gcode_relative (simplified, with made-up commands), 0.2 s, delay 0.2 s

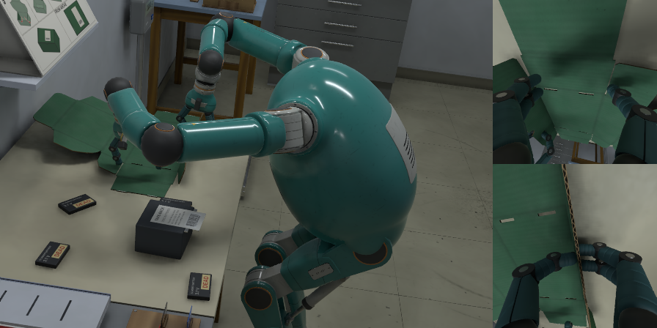R 397 -45 40, 14 1 -99, -99 0 -14, 0, tips 0 -5 128, 12 9 131, -12 12 128. L 482 176 40, -16 -28 -95, 98 3 -17, 99, tips 0 59 146, 12 -58 147, -12 -57 147. Base. Camera -104 1819 972, 15 -87 -46, -97 -23 11

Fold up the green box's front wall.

T2 G91 G1 X-25.8 Y-3.6 Z-0.5 A0.0 B0.0 C0.0 S99.7
